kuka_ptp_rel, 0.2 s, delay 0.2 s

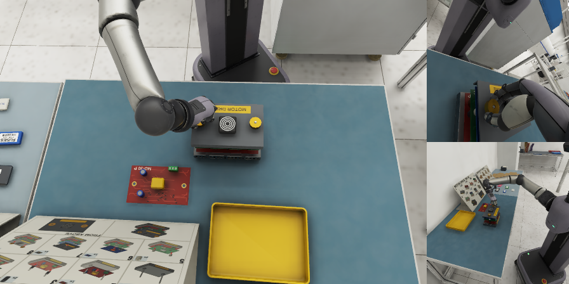R joints 136 72 37 74 -40 -97 -107, 415 -379 123, 0 0 -100, -24 97 0, 19, tips 12 23 104, 20 55 105, 5 54 105, -9 36 47. Torso joints 623. Base. Camera 717 -472 775, -34 13 -93, 47 88 -5

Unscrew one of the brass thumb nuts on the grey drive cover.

PTP_REL {A1 8.24, A2 9.05, A3 -0.92, A4 7.29, A5 -7.35, A6 7.41, A7 19.74}
GRIP(22.9)
SET_thumb({thumb_x -0.8, thumb_y -5.5, thumb_z 0.1})
SET_index({index_x 0.2, index_y 5.0, index_z 0.0})
SET_middle({middle_x -1.1, middle_y 4.5, middle_z 0.1})
